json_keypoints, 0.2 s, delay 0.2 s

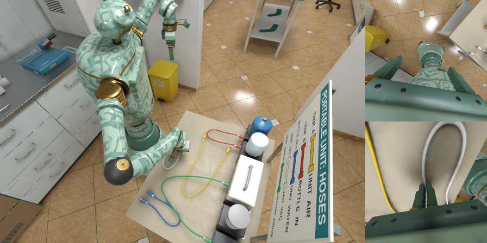R 327 -306 20, 2 18 -98, -99 13 0, 5. L 290 138 336, 0 0 -100, 0 -100 0, 110. Base. Camera 380 -741 898, -4 58 -81, 100 1 -4
{"right": {"points": [324.1, -327.8, 137.7, 339.0, -307.7, 19.7, 314.2, -304.5, 19.7]}, "left": {"points": [290.5, 137.9, 456.3, 290.5, 72.9, 336.3, 290.4, 202.9, 336.3]}, "base": [0.0, 0.0, 0.000]}

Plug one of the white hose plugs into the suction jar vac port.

{"right": {"points": [330.4, -335.9, 134.5, 363.9, -318.8, 16.4, 302.5, -309.8, 16.6]}, "left": {"points": [290.2, 138.0, 456.4, 290.3, 73.0, 336.4, 290.1, 203.0, 336.4]}, "base": [0.1, -0.1, 0.000]}
